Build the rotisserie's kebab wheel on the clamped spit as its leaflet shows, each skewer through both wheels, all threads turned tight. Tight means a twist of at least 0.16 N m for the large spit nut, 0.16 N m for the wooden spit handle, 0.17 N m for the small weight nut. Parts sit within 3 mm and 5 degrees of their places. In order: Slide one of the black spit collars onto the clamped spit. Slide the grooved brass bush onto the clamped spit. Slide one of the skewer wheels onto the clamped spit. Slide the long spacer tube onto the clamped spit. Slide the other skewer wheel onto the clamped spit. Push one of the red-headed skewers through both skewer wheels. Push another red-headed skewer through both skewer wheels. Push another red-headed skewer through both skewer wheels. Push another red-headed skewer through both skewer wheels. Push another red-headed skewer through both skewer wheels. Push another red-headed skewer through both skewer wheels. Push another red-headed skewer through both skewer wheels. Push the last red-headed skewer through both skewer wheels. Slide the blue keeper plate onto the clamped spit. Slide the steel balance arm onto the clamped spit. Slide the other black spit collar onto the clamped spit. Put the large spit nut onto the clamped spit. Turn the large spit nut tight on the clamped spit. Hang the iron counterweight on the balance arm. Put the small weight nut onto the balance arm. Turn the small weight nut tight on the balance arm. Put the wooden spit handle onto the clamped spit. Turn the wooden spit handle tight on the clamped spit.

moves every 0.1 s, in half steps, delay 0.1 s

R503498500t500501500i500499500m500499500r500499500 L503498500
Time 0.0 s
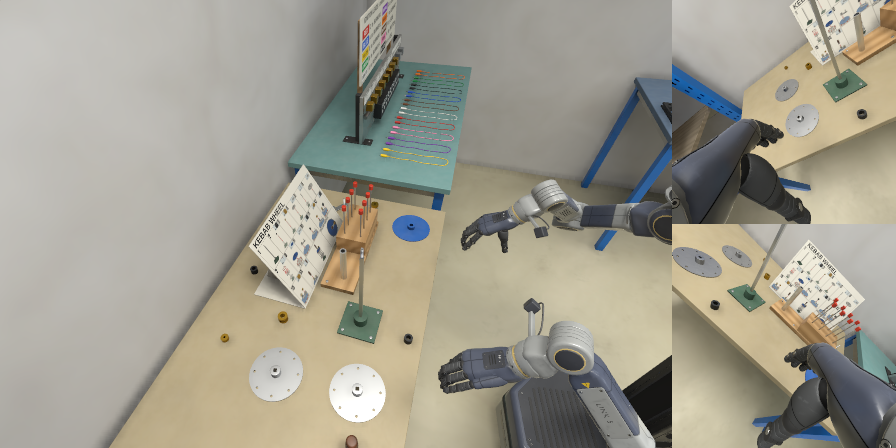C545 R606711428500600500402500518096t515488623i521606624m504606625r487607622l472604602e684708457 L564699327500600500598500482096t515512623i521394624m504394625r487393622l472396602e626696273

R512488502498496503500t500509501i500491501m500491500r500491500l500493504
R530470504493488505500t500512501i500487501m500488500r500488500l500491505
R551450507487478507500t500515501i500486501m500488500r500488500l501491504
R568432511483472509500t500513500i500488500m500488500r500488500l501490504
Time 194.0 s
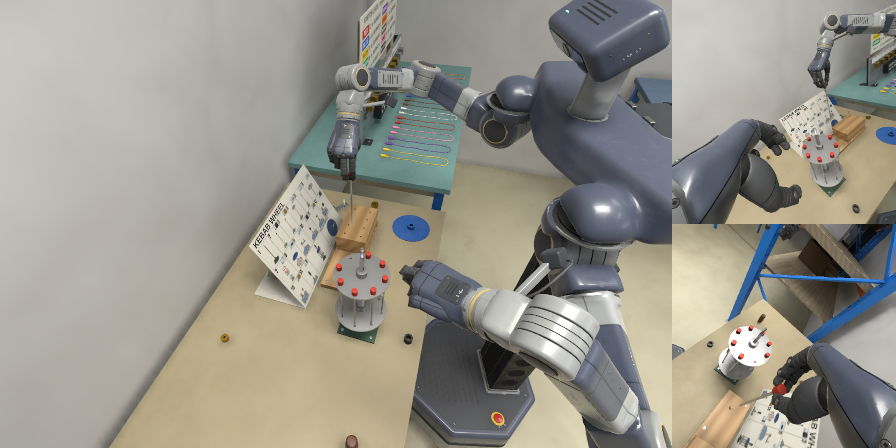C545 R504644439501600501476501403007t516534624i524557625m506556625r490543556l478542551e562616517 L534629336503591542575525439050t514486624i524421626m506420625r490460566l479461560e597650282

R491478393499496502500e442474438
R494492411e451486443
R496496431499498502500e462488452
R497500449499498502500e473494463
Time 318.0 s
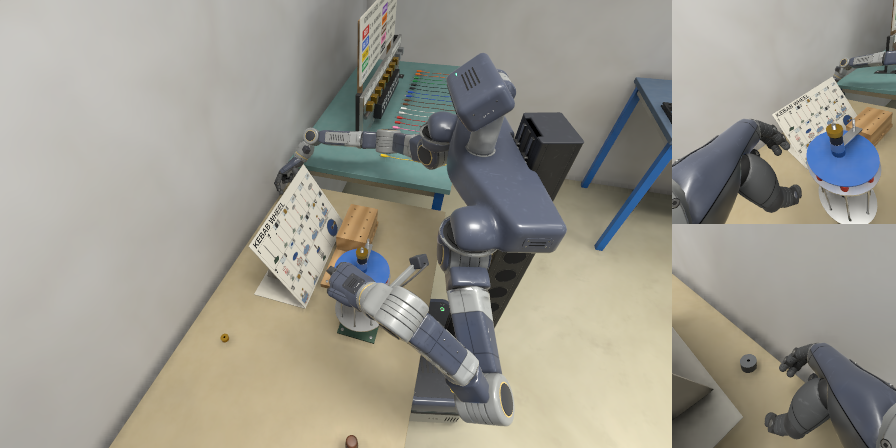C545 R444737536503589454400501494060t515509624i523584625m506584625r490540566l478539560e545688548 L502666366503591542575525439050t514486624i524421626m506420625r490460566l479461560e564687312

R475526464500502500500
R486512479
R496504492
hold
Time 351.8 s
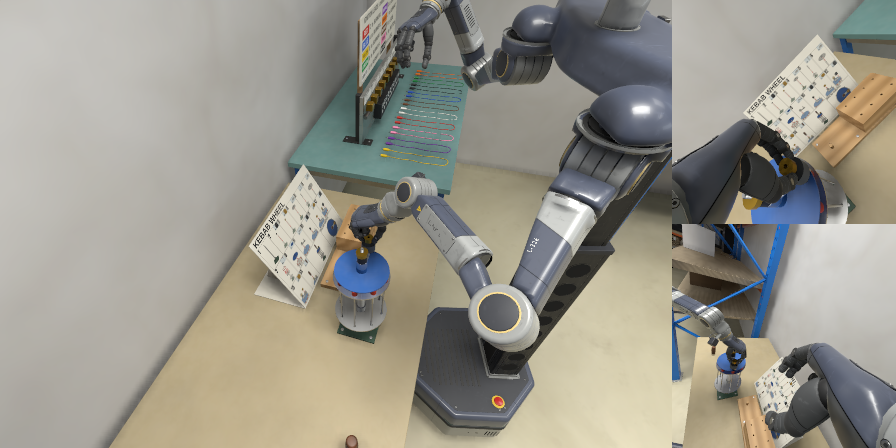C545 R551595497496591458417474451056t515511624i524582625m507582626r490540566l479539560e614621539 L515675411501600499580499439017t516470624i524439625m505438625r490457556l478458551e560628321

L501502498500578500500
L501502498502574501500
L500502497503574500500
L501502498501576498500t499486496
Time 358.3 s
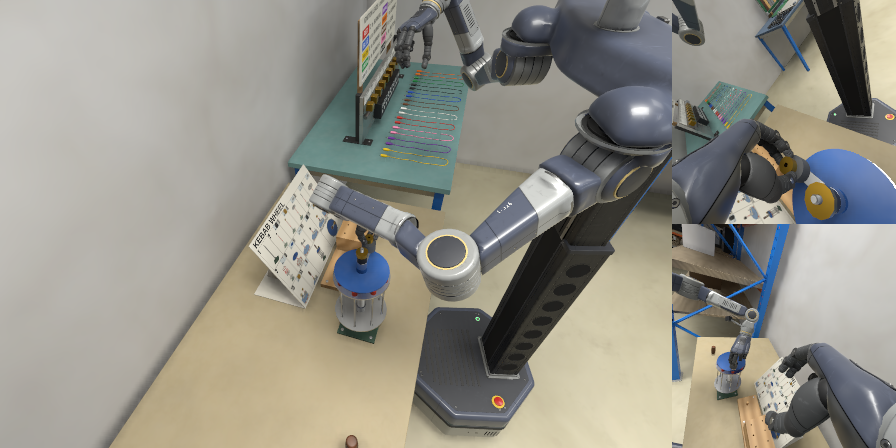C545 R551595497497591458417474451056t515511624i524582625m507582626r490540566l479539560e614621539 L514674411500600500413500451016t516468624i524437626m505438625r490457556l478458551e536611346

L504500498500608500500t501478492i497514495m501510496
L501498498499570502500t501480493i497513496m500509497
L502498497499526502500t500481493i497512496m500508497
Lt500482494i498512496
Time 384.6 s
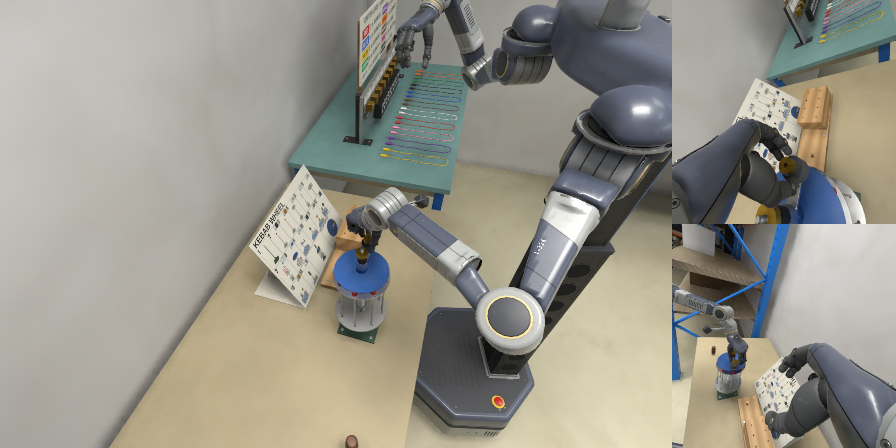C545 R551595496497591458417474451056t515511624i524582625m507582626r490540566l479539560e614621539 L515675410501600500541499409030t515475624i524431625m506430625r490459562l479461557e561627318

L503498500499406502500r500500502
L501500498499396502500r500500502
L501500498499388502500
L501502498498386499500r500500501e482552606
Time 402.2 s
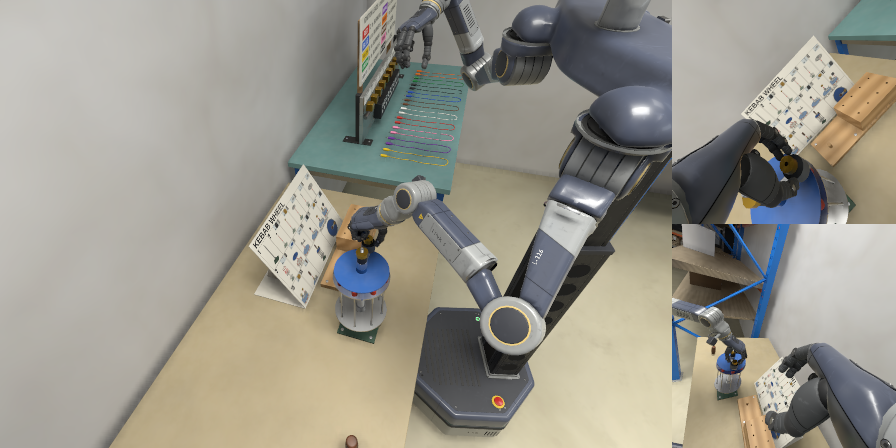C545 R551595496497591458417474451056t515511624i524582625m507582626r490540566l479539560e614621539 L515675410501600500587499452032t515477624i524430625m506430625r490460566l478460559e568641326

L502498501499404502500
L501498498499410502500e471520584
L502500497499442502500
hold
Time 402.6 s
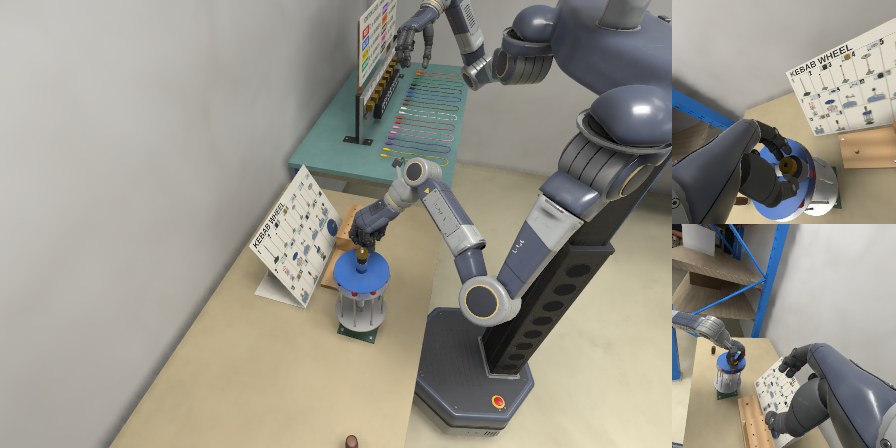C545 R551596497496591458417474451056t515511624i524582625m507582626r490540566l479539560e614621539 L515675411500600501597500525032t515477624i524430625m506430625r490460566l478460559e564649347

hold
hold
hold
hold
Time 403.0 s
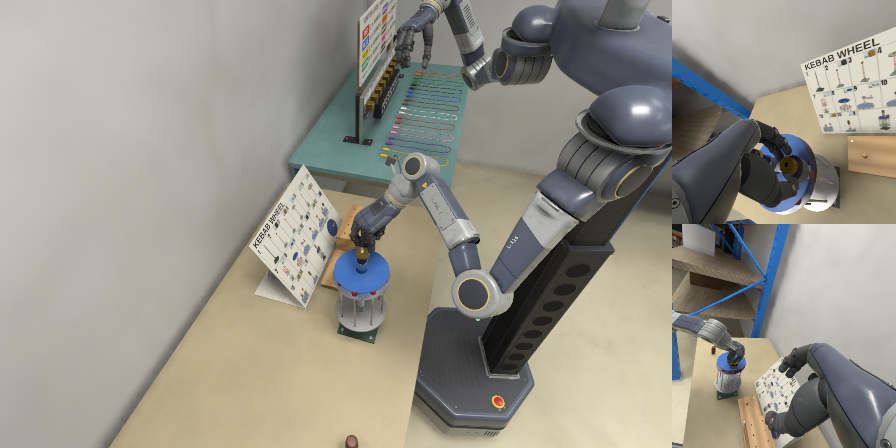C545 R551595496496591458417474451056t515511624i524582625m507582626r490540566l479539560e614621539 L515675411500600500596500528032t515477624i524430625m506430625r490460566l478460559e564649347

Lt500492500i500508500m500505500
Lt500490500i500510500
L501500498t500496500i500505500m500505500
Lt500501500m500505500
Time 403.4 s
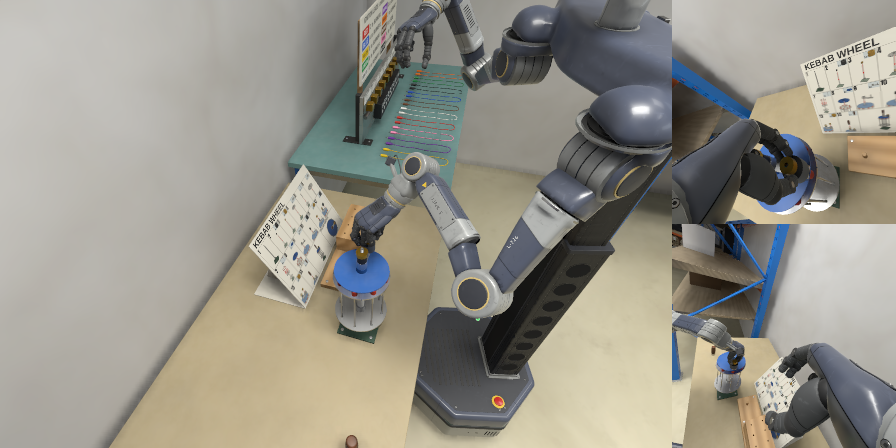C545 R551596497496591458417474451056t515511624i524582625m507582626r490540566l479539560e614621539 L515675411500600500596500528022t515471624i524435626m506434625r490460566l478460559e564649347

Lt500500499i499502500m500503500
Lt502484495i498509497m500506497r500500499l501500499
Lt503472490i498515495m499511494r500500497l501500497
Lt503471489i498516494m499512494
Lr500500497
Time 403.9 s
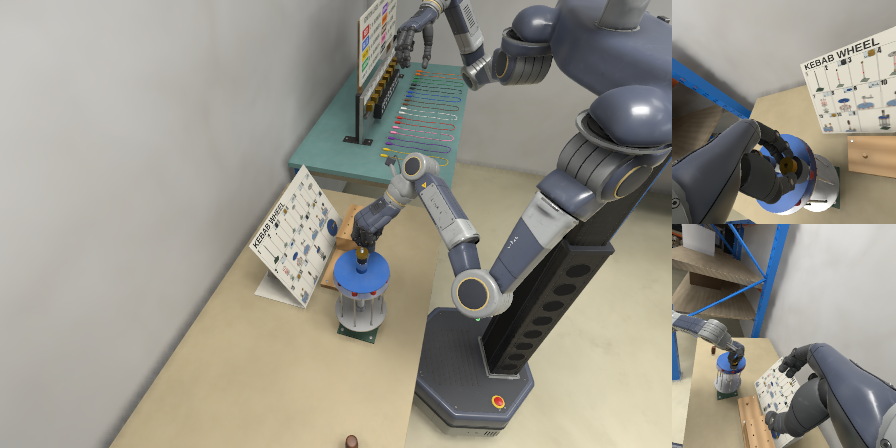C545 R551596497497591458417474451056t515511624i524582625m507582626r490540566l479539560e614621539 L515675411500600500596500528017t515469624i524437625m506437625r490460564l479460557e564649347

Lr500500497l500500498
L501498498501516498500l500500498
L501498498501544498500t504474490r500500497l500499498e512492459
L502498497500564500500t504475490r500499497l501499498
L502498497502570501500t502476491i497514496m500510496l500499498
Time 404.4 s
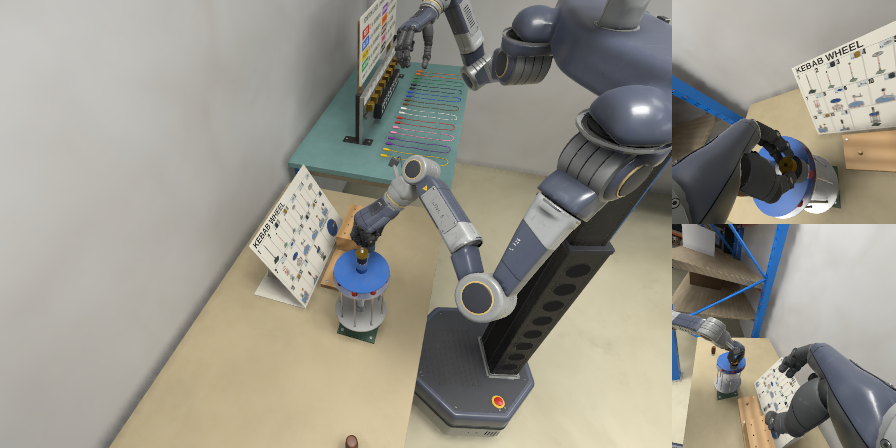C545 R551595497496591458417474451056t515511624i524582625m507582626r490540566l479539560e614621539 L515675411501600500600499507016t516468624i525438625m506438624r490460560l479460554e567647339

L503498500502572501500t500475490i497515495r500499498l500499498e513472436
L504498501500572500500t498472489i497517494m500510496r500499498
L504498501500572500500t496471487i497519493m500510495l500499498
L502498501500572500500t494471487r500499499
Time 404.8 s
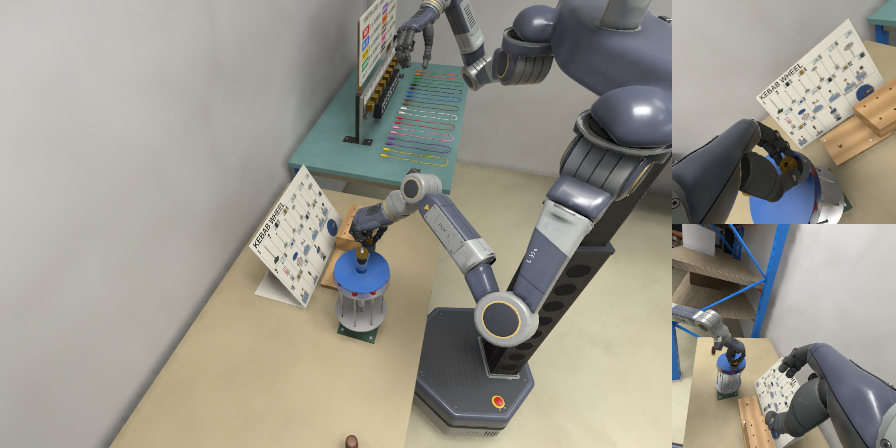C545 R551595496496591458417474451056t515511624i524582625m507582626r490540566l479539560e614621539 L515675410500600500592500461014t522467624i524437626m505439624r490459558l478459552e568643329

L502498501503556500500t491474488i496517493e484456462
L500500497502526501500t490476490i497513495r499499499
hold
Lt491478490i499509496m501515493r500499499
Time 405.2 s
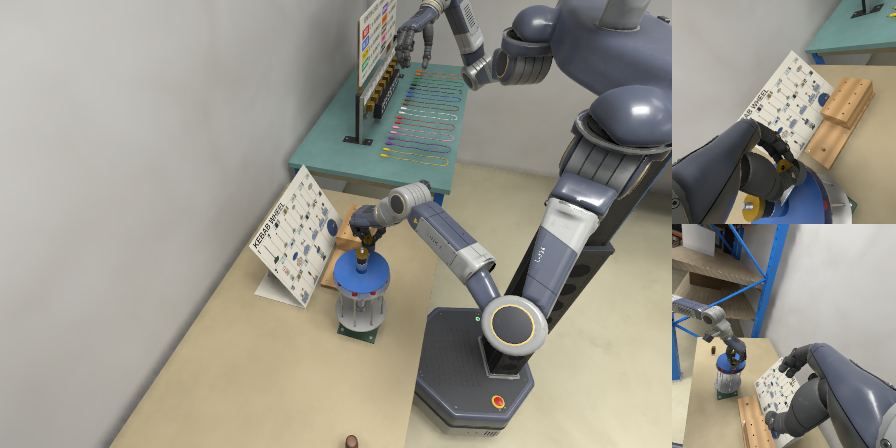C545 R551596497496591458417474451056t515511624i524582625m507582626r490540566l479539560e614621539 L515675412500600500570500428009t521464623i523443624m504436625r490458557l478458551e566635322

Lt492480491i499505498m501517492
L501500496500500500500
Lt491480491i499503499
hold
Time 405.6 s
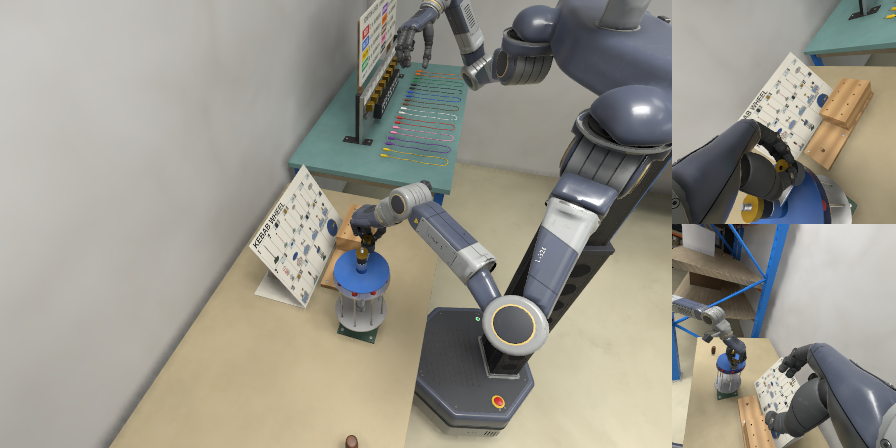C545 R551595497496591458417474451056t515511624i524582625m507582626r490540566l479539560e614621539 L516675412500600501569501428008t519463623i523446623m505435625r490457556l478458550e566635321

Lt494480491i500502500m499520491
Lt495481492i499506498m499519492
hold
Lt497491497i500501500m500510497
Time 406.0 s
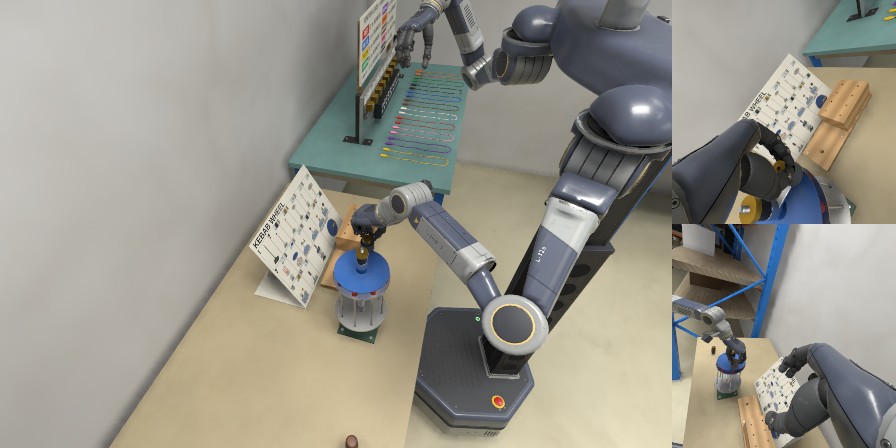C545 R551596497496591458417474451056t515511624i524582625m507582626r490540566l479539560e614621539 L516675413500600501569501428004t515462622i522450622m506435625r490457556l478458550e566635322

Lt500500499i500498501m500501500
Lt500501500i500496501m500499500
Lt499502499i500495500m500498499
Lt499503500i501494500m500497499
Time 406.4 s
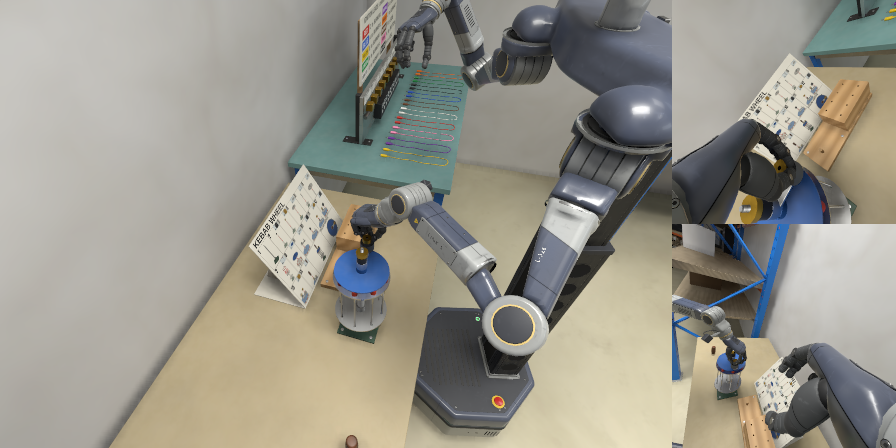C545 R551595497496591458417474451056t515511624i524582625m507582626r490540566l479539560e614621539 L516675412500600501569501428008t517463622i522449622m507432626r490457556l478458550e566635321

Lt498510501i501488502m500495499r500501502l500501501
Lt499511502i502483503m500495500r500503503l501502505
Li501483503m500497500r500502506l500502504
Lm500502500r500501504l501502504
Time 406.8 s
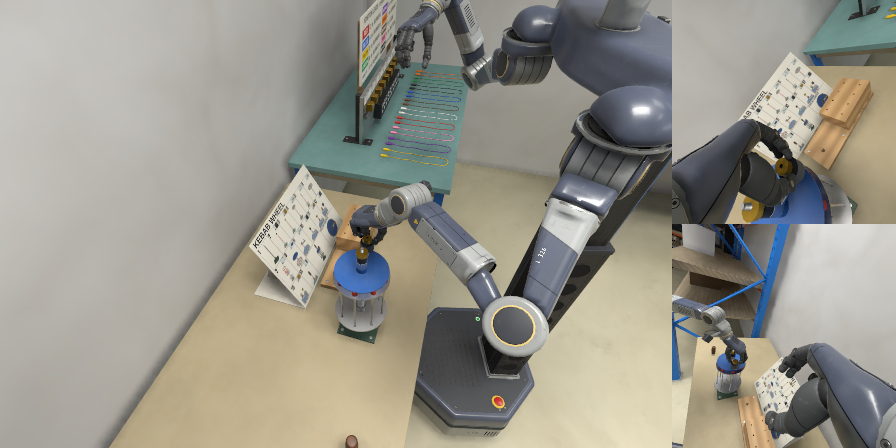C545 R551595497496591458417474451056t515511624i524582625m507582626r490540566l479539560e614621539 L515675411500600501569501428028t515473624i523434624m507426625r490460558l479460553e566635321

Li500498500m500504500l500501504
L502498497498476499500t500501500i500502500r500500502
L499500494498438499500i500503500r500500502l500500503
L499500494500414500500r500500502
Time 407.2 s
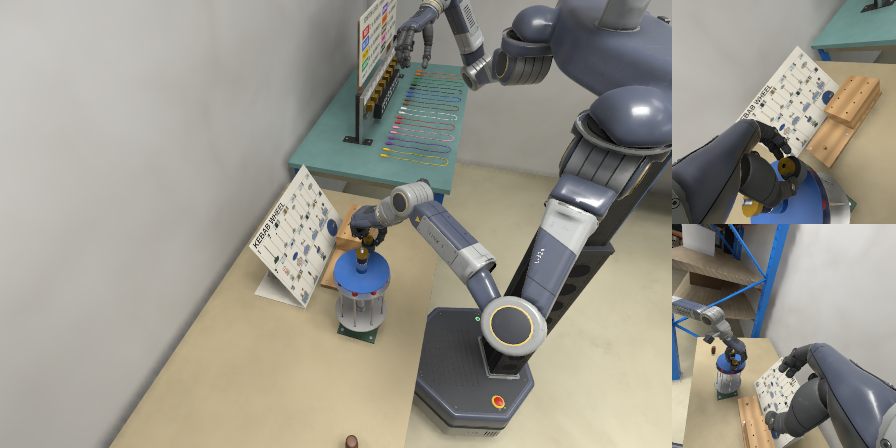C545 R551595496497591458417474451056t515511624i524582625m507582626r490540566l479539560e614621539 L515675411501600500579499438031t515476624i524429625m507430625r490460562l478461558e567636323

L501498496500406500500r500500502e498550573
L501498498499404502500r500500502
L500500500499404502500r500500502e472526590
L503500500499426502500
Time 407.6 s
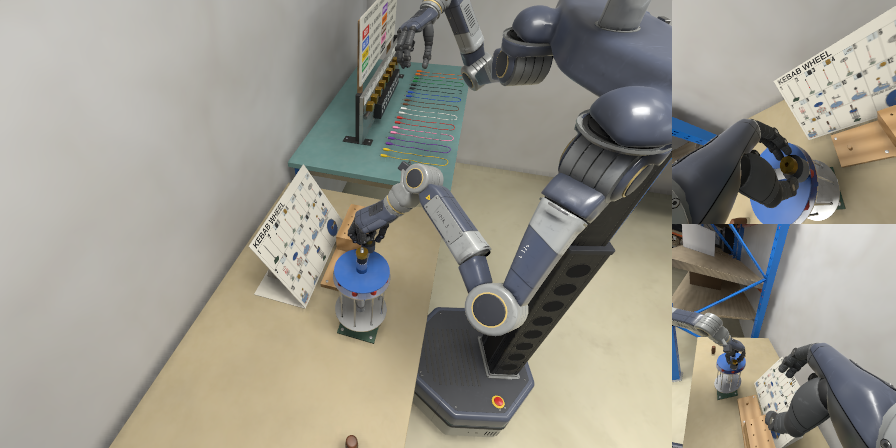C545 R551595497496591458417474451056t515511624i524582625m507582626r490540566l479539560e614621539 L515675411501600501600499504031t515476624i524430625m507430625r490460565l478461559e567647338

L502500497499464502500
hold
L502498497500498500500
hold
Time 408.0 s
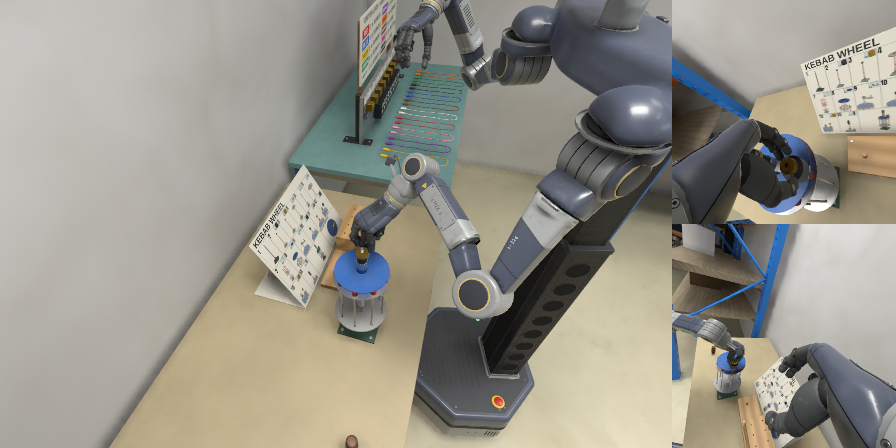C545 R551596497497591458417474451056t515511624i524582625m507582626r490540566l479539560e614621539 L515675410500600501596500529031t515476624i524430625m507430625r490460566l478461559e564649347

hold
L501500498t500493500i500508500m500508500
Lt501497500i500502500m500502500
Lt502484496i499508498m499508497r500500498l501500499
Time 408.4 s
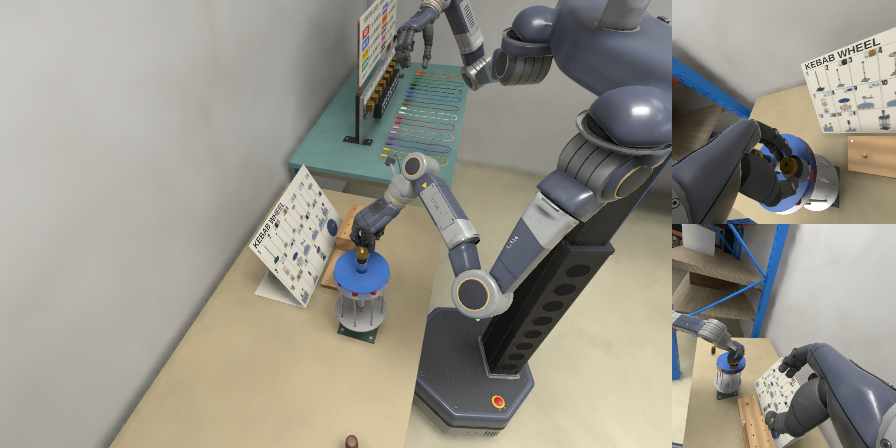C545 R551595497496591458417474451056t515511624i524582625m507582626r490540566l479539560e614621539 L515675411500600500596500529024t515473624i524434625m507434625r490460566l478461559e564649347

Lt500497500i500505500m500505500r499500500l500500501
Lt500503501i500499501m500503501r500500501
Lt501490497i499505498m500503499r500499500l500499500
Lt503474490i498511495m499509495r500500497l501500497
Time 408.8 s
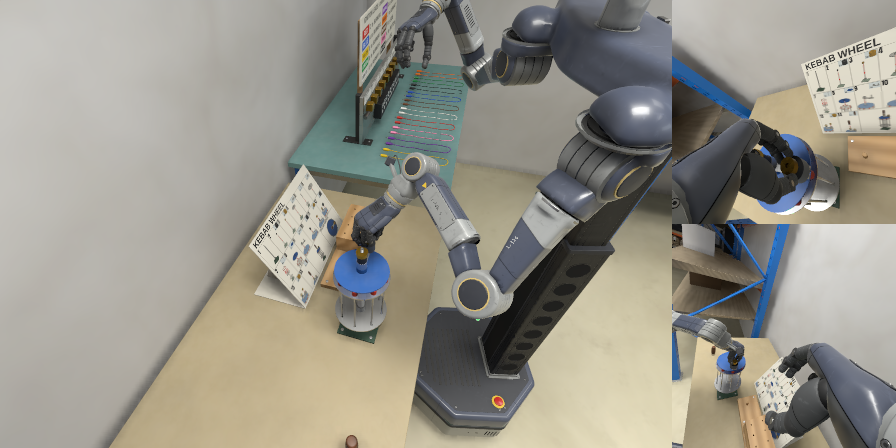C545 R551595497496591458417474451056t515511624i524582625m507582626r490540566l479539560e614621539 L515675410500600500596500529021t515472624i524435626m506437626r490460566l478461560e564649347

Lt503473490i498512496l501500497
L502498497500516500500i498514496m500510496r500500497l501500497
L502498497500546500500i498515496m500510496r500500497l501500498
L502498497500564500500i498516495l501500498e520486439
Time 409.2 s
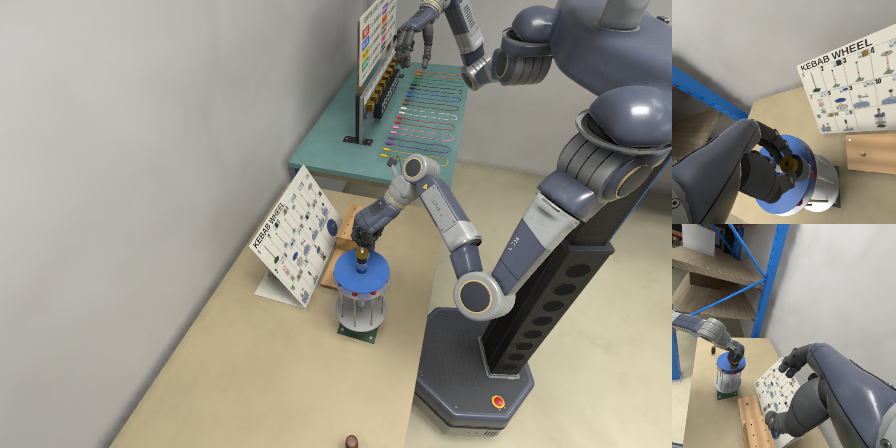C545 R551596497496591458417474451056t515511624i524582625m507582626r490540566l479539560e614621539 L515675410500600500598500519016t516467623i523435625m506438624r490460562l479461556e565649346

L501498498502570501500t501472488i498518494m500511495r500500497l500500498
L502498501502572501500t499469486i498521493m500511495l500500498
L503498502500572500500t498466483i497523491m500512494r500499497l500500498e500462439
L502498504500572500500l500499498
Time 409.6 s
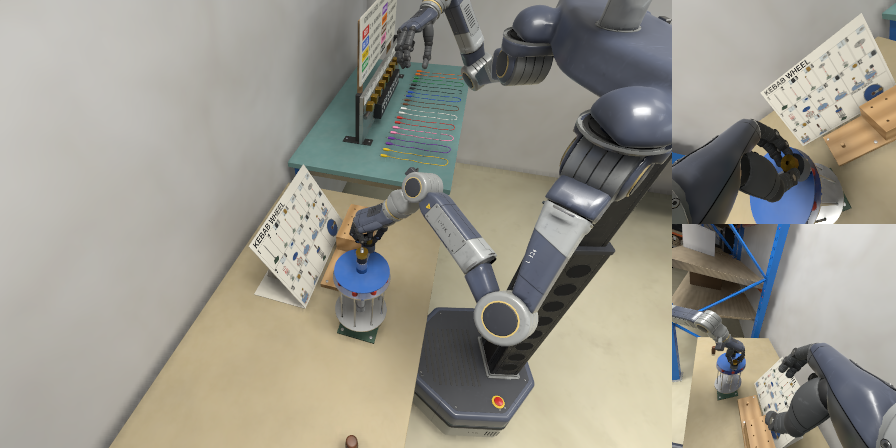C545 R551595496496591458417474451056t515511624i524582625m507582626r490540566l479539560e614621539 L515675410500600500595500467014t522466623i524434626m505441624r490460559l479461554e569645332

L502498504501572498500t494468484i497523491m500510494r500499498
L503496505503556500500t491469485m501508495l500499499
L503496505502528501500t488470485m501506496r499499499l500499499
Lt486471486i498522492m501505497
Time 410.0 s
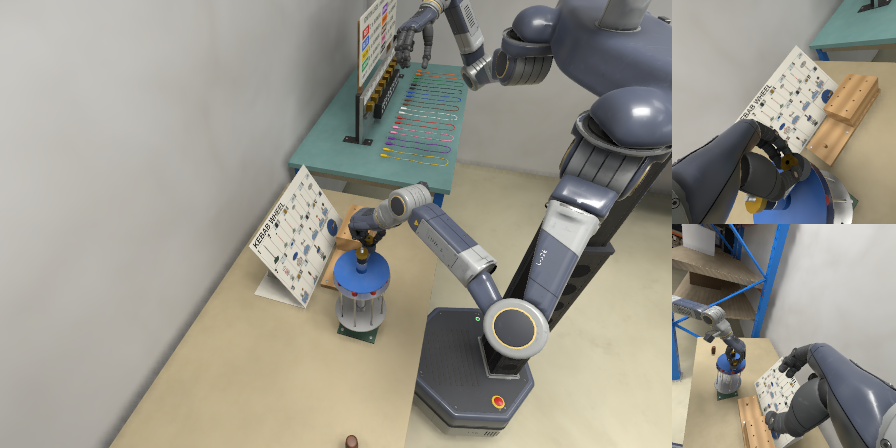C545 R551595496497591458417474451056t515511624i524582625m507582626r490540566l479539560e614621539 L514676409500600500572500430012t525465623i523434626m505444623r490459557l479459552e567636322

Lt490472487m501504497r500499499l500499499
Lt491474488i498521492m501503498r500499499
L503498502500500500500t501474489i497523492m501505498
Lt513482493i498517495m499508497r500499500
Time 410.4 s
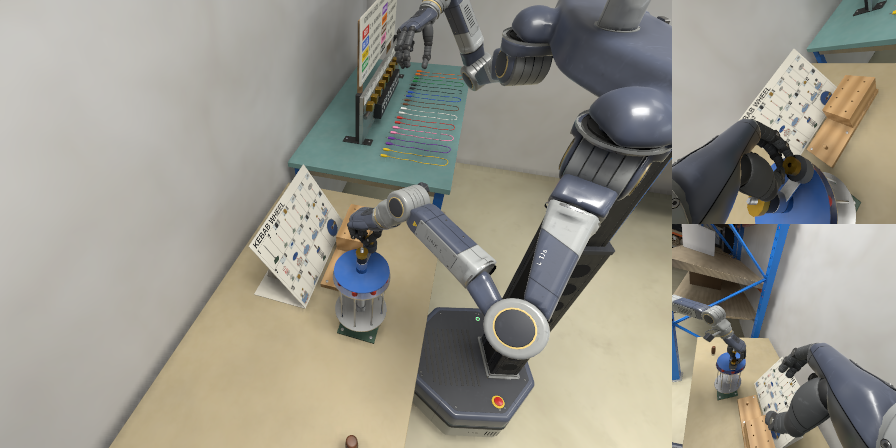C545 R551595496497591458417474451056t515511624i524582625m507582626r490540566l479539560e614621539 L514675410500600500571500429000t504455618i524439624m506444622r490458556l478458551e567635321

Li497515495
Lt512485494i498514495m499511495
Lt512485494i497515495m500513495
Lm500514494
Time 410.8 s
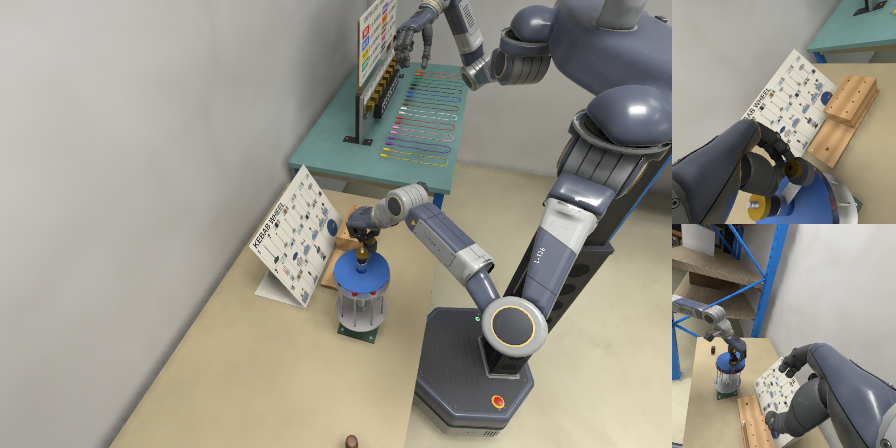C545 R551596497497591458417474451056t515511624i524582625m507582626r490540566l479539560e614621539 L513675410499600500571501429000t508449617i524442625m506442624r490457556l478458551e567635321

Lt510486494i497516494m499515493
Lt509489494i497515494m499514494
Lt508502500i499506497m500505497r500501502l500500502
Lt506520504i500494499m501493500r500501504l501503504
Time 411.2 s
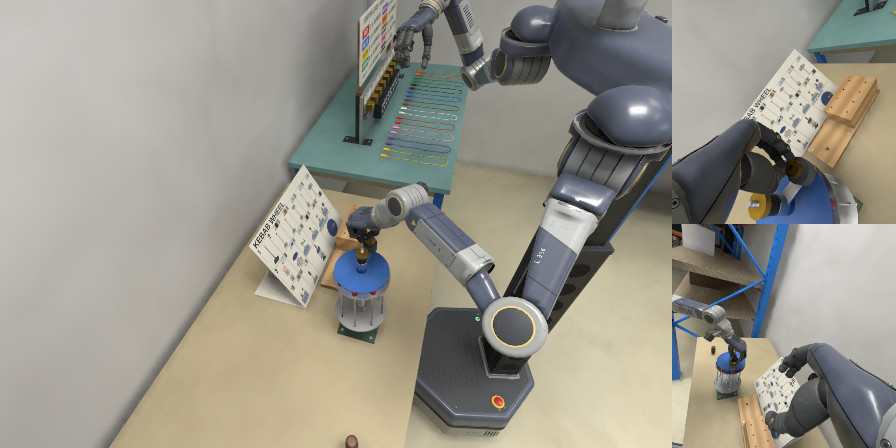C545 R551596497497591458417474451056t515511624i524582625m507582626r490540566l479539560e614621539 L513675410499600500571501429000t508449618i523442625m505442625r490457556l478458551e567635321

Lt504528506i501488500m501487501r500502508l500502506
Lt504531507i500487501r500501505l500501504
L515504497t505534508i500492501r500500502l500500502
Lt508535507i500498500r500500502l501500502
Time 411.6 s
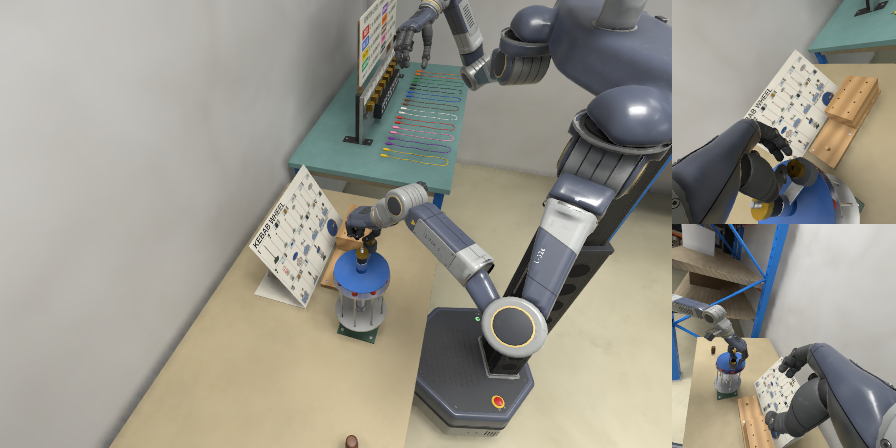C545 R551596497497591458417474451056t515511624i524582625m507582626r490540566l479539560e614621539 L513674410499600500571501429014t508459618i524430625m506430626r490459563l478460557e567635321

Lt510521504
L501500498500484500500t503499501
L499500504501450498500t499490500m500501499r500501502l500500502
L502498507501420498500t498489499
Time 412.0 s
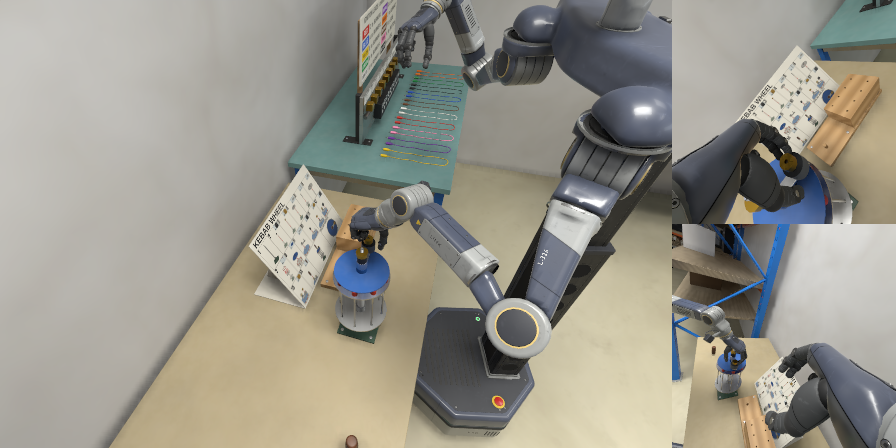C545 R551595496496591458417474451056t515511624i524582625m507582626r490540566l479539560e614621539 L515676409500600500577500436041t517485625i524429625m506429626r490459565l479460558e568636322

L503496502500406500500e497552577
L503496500499404502500
L503498500499404502500e472528590
L503500500499418502500
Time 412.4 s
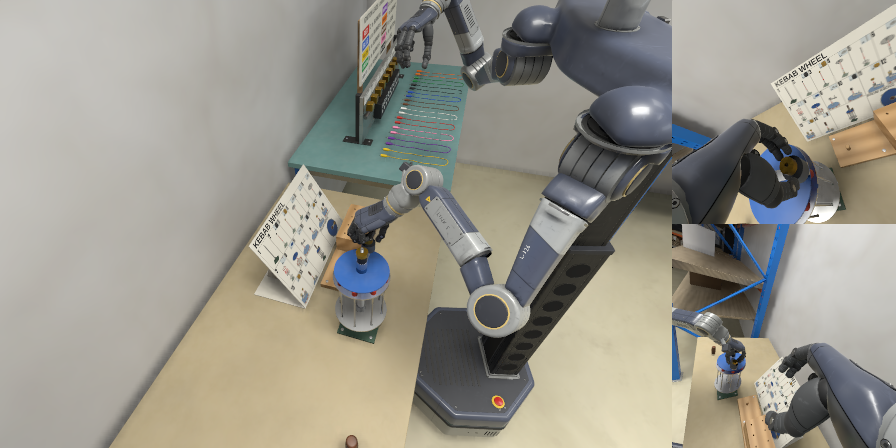C545 R551595497496591458417474451056t515511624i524582625m507582626r490540566l479539560e614621539 L515675411501600501600499500032t515477624i524430625m506430625r490460566l479461560e568647337

L501500498499454502500
hold
hold
hold
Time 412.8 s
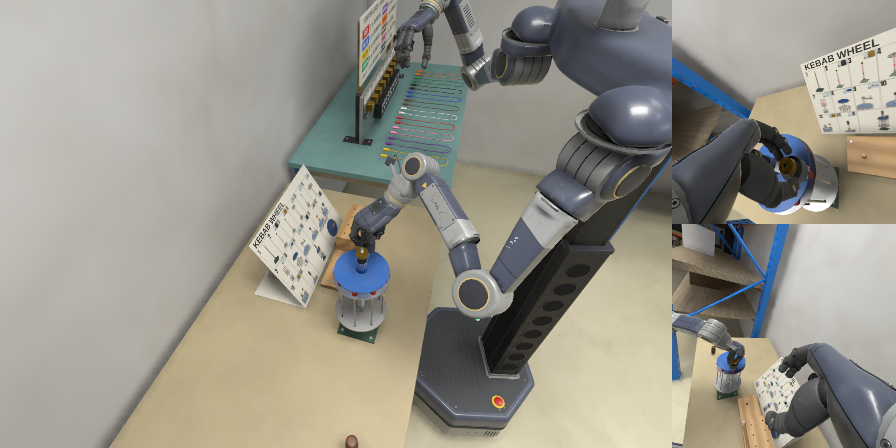C545 R551596497497591458417474451056t515511624i524582625m507582626r490540566l479539560e614621539 L515675411500600501596500529032t515477624i524430625m506430625r490460566l479461560e565650347

hold
Li500502500m500502500
Lt500491500i500511500m500510500
Lt500490500i500510500
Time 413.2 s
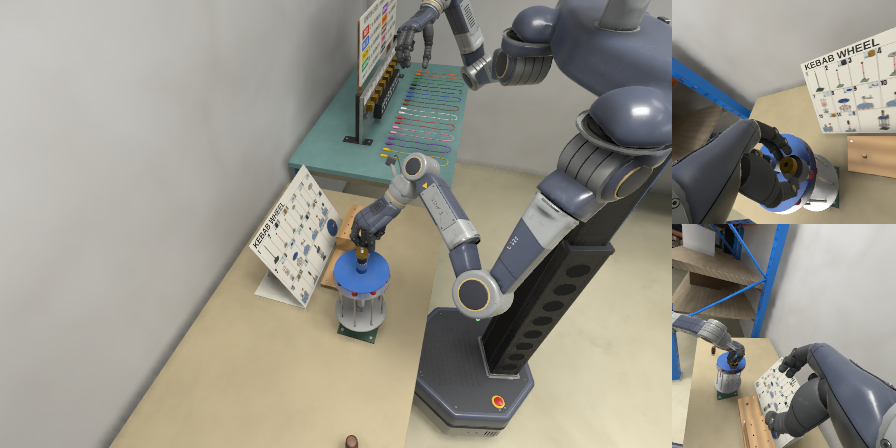C545 R551595497496591458417474451056t515511624i524582625m507582626r490540566l479539560e614621539 L515675411500600501596500529031t515477624i524431625m506431625r490460566l479461560e565649347

Lt500497500i499501500m500501500
Lt501489496i498504497m500504497r500499498l500500498
Lt502475490i498511495m500511494r500500497
L501498498500502500500t504466484i498518493m499517492l501500497
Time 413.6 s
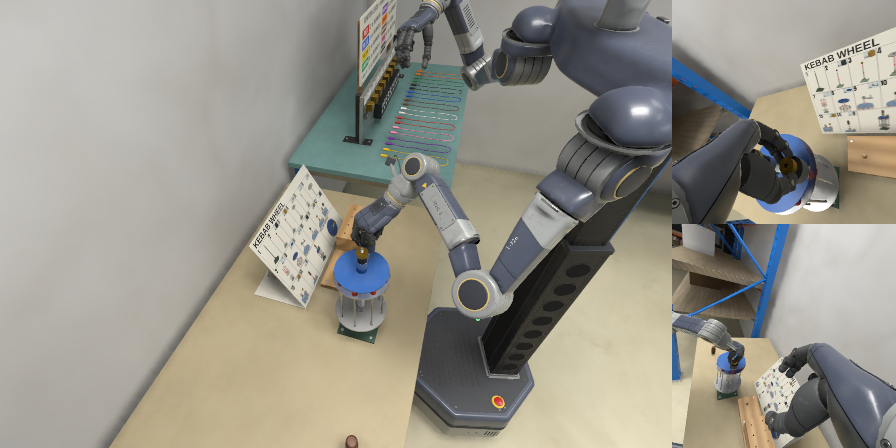C545 R551596497497591458417474451056t515511624i524582625m507582626r490540566l479539560e614621539 L515675411500600500596500528018t516469623i523436625m506436624r490460565l478460559e565649347

L501498498500524500500t503468485r500500497
L501498498500552500500t503467485i497520493m499518492r500500497l501499498e517490450
L502498497500568500500t501469486i496518494m500517493r500500497l500500498
L502498497500572500500r500500497l500500498
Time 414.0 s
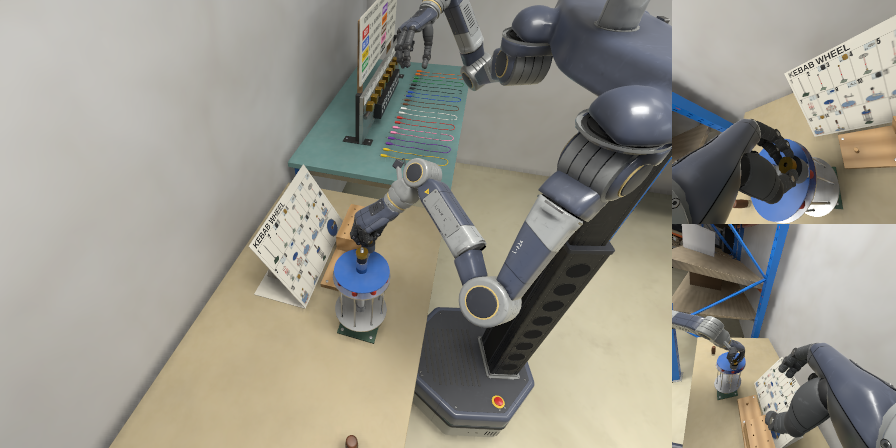C545 R551595497496591458417474451056t515511624i524582625m507582626r490540566l479539560e614621539 L515675411500600500600500503014t520467623i525438624m505438624r490460562l479460556e566649342

L502498497500572500500t497467484i497518493r500500497l500500498e510472436
L501498498501572498500i498518493m501514493l500499498
L503498500503572500500t494468485r500499498l500499498
L504498501502570501500t491471487i496517494m501512494l500499498e486450450
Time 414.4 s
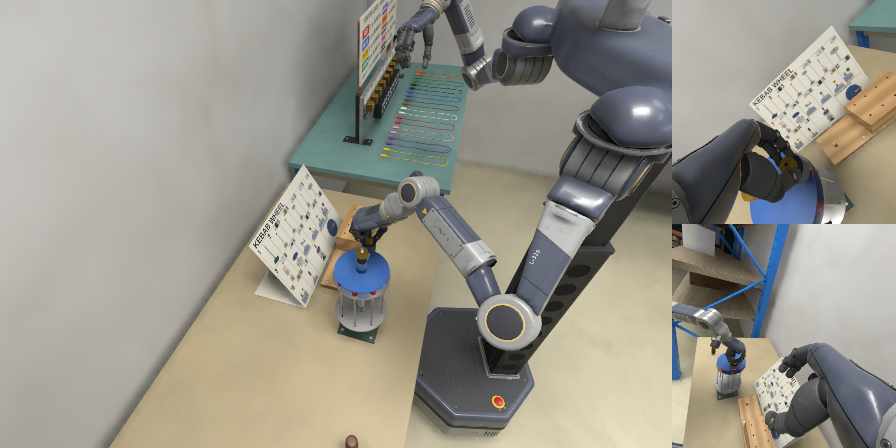C545 R551595496496591458417474451056t515511624i524582625m507582626r490540566l479539560e614621539 L515675410501600500587499451012t525466623i525438625m505441624r491460559l479460553e569643329

L503498502502546501500t488473488i497516494m500510495r499499498
L502498504501518498500t484475489m500508496r499499499l500499499
L501498498500504500500t485476489i498512495m500510495r499499499l500499499
Lt486477490i498508497r500498499
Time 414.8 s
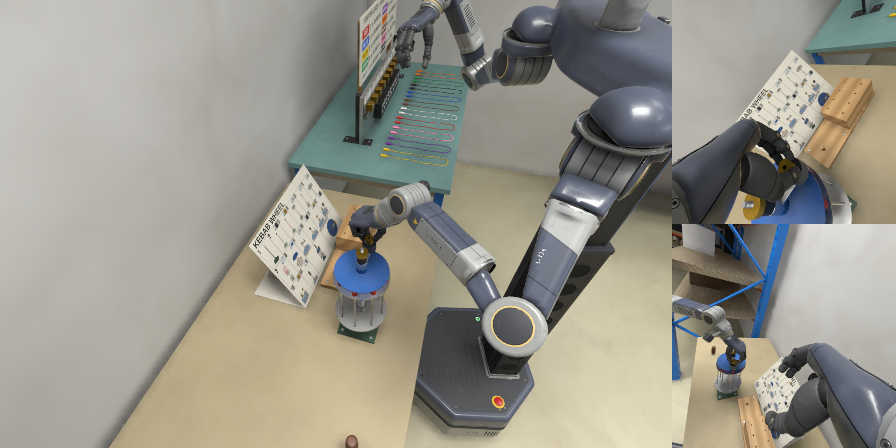C545 R551595497496591458417474451056t515511624i524582625m507582626r490540566l479539560e614621539 L516675412501600501570500428009t520464622i523444623m505437625r490459557l478458551e567636322

L496502492t489480491i499504499m501516493
Li500501500m500520490
Li500501500m500520491
Lt495487495m500514494
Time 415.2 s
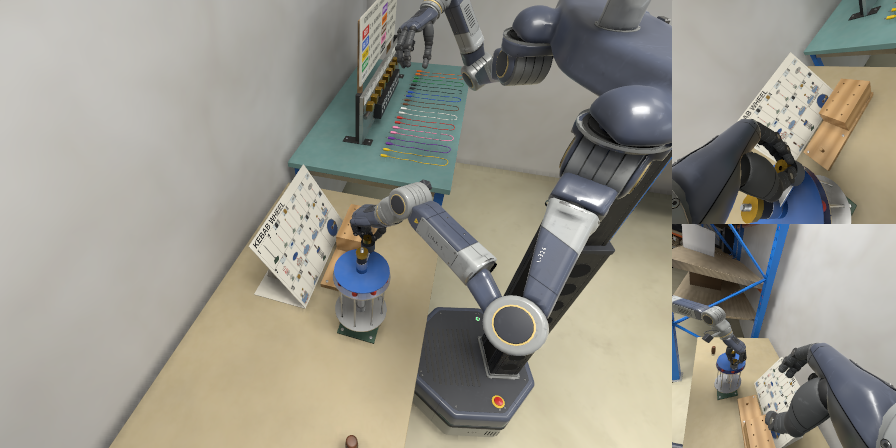C545 R551595497496591458417474451056t515511624i524582625m507582626r490540566l479539560e614621539 L516675412500600501570501428007t518463622i523446622m506435625r490457556l478458551e567636322

L498498493498498499500t498496499i499500500m500504499
L499498494t500501500i500499500m499499500
L499498494t499502500i500498500m500498500
L499490494t499503500i500497500m500497500
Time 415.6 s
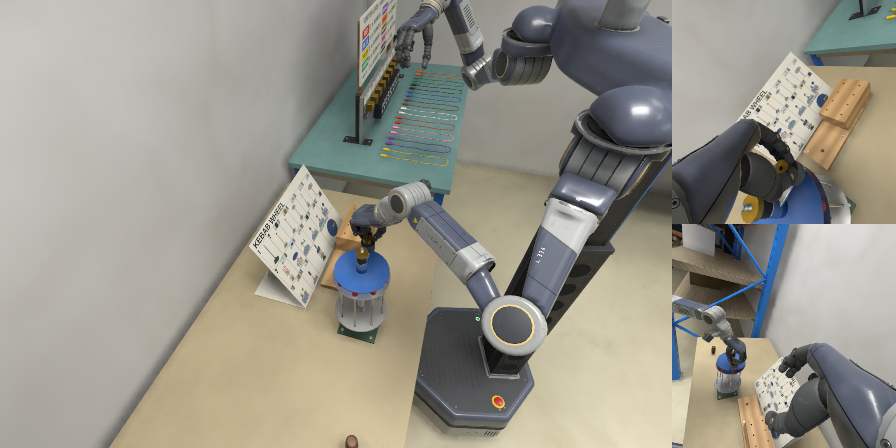C545 R551596497497591458417474451056t515511624i524582625m507582626r490540566l479539560e614621539 L516675412501600501570500428010t519464622i523445623m506433626r490457556l478458551e566636322

L501470493t499505500i500495500m500497499r500500501
L505452484t498516501i501482501m500488499r500501502l500500503
L517452457500498500500t497519501i501478502m500486499r500502506l501502505
L529462426t498516502m500491500r500501504l501502506e552480447
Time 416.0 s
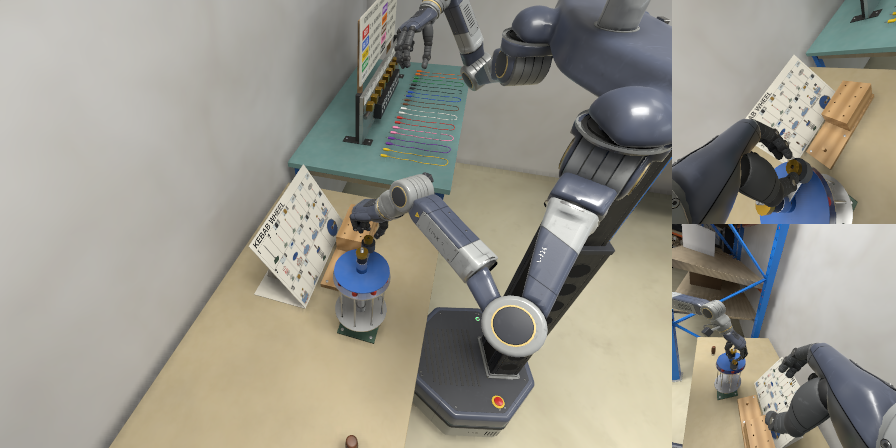C545 R551595497497591458417474451056t515511624i524582625m507582626r490540566l479539560e614621539 L516668409501600500570500429032t517475623i524432624m506424625r490458558l478458553e565634321

L539480400500496500500t498508501i500492501l500501503e585482435
L540500386501492498500r500502503l500500502e611488438
L528520382501488498500t499501500r500502503l500500502e621494454
L513536385498482499500r500501503e615494471
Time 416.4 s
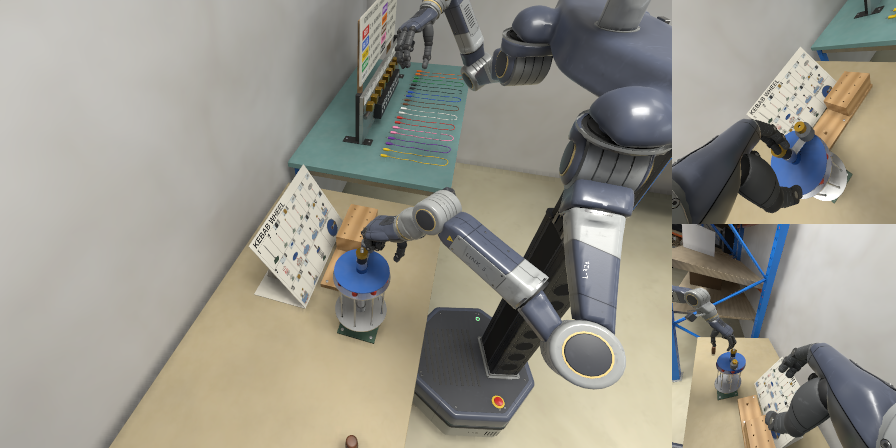C545 R551595496496591458417474451056t515511624i524582625m507582626r490540566l479539560e614621539 L523665387500600501574501432053t515487624i524419625m506418625r490460563l478460557e583630308

L498552393498476499500r500500502e596498489
L486562399498474499500l500501501
L478570403498470499500r500499501
L473574409500468500500r500499501
